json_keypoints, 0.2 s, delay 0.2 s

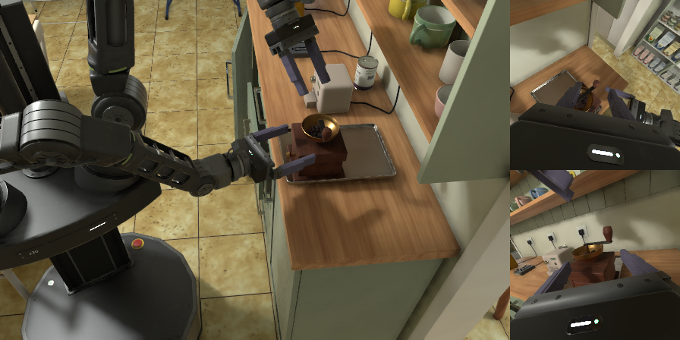R 225 556 928, 2 100 -7, 100 -2 0, 110. L 202 607 1075, 66 12 -74, 18 -98 0, 60. Camera 852 70 1692, -58 34 -74, 51 86 0
{"right": {"points": [222.3, 436.5, 935.7, 159.8, 557.5, 927.8, 289.7, 554.9, 927.8]}, "left": {"points": [122.7, 592.9, 1163.9, 208.7, 567.3, 1074.8, 194.5, 646.2, 1074.5]}}

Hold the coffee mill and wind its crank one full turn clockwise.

{"right": {"points": [232.0, 423.7, 942.1, 169.7, 544.7, 932.1, 299.7, 541.7, 931.6]}, "left": {"points": [122.6, 593.3, 1163.5, 208.8, 567.6, 1074.5, 194.7, 646.5, 1074.2]}}
